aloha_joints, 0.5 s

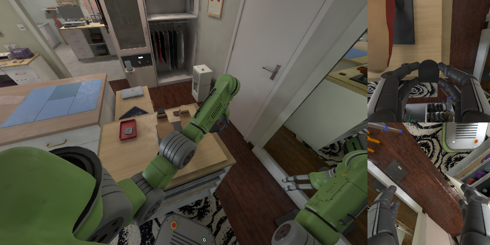R joints 33 -16 83 51 105 165 -18, 425 -421 105, 0 0 -100, 0 100 0, 126, tips 18 -74 147, 18 74 147, -18 74 147, -18 -74 147. L joints -21 25 73 18 112 156 -102, 571 14 194, 0 1 -100, 57 -82 -1, 33, tips 19 24 146, 18 -25 146, -18 -26 146, -18 27 146. Torso joints 707. Base. Head 20 47. Camera 109 25 699, 64 23 -73, 34 -94 0
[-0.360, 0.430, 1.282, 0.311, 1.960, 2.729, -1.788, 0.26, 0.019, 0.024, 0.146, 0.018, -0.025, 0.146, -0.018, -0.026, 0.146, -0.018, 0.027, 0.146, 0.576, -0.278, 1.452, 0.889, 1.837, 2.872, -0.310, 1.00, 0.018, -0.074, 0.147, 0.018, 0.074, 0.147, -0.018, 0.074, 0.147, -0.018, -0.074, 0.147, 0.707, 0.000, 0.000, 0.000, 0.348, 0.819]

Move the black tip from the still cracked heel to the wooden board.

[-0.400, 0.284, 1.018, 0.573, 2.236, 2.393, -1.475, 0.15, 0.018, -0.003, 0.134, 0.018, 0.014, 0.127, -0.018, 0.015, 0.127, -0.018, -0.014, 0.127, 0.577, -0.281, 1.472, 0.873, 1.837, 2.872, -0.311, 1.00, 0.018, -0.074, 0.147, 0.018, 0.074, 0.147, -0.018, 0.074, 0.147, -0.018, -0.074, 0.147, 0.704, 0.000, 0.000, 0.000, 0.347, 0.819]
